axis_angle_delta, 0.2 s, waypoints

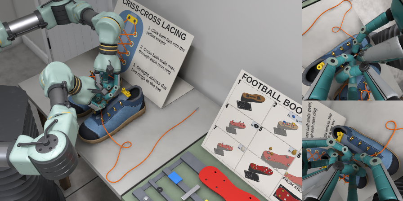R 491 39 129, 49 38 -78, -67 -40 -62, 18, tips 0 24 115, 12 7 147, -12 7 147. L 503 54 130, -16 -42 -89, -81 -46 36, 10, tips 0 -28 102, 5 -3 144, -4 -3 144. Base. Camera 543 -878 1000, 9 71 -70, 99 -13 0

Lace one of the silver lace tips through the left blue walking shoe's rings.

right position: 0.0 0.0 0.0; gripper: 1.5; thumb: 0.0 -0.1 0.0; index: -0.4 -0.3 -0.1; middle: 0.4 -0.2 -0.1
left position: 0.0 0.0 0.0; gripper: 2.1; thumb: 0.0 0.0 0.0; index: -1.9 0.2 -1.2; middle: 1.9 0.2 -1.2
base: 0.0 0.0 0.0
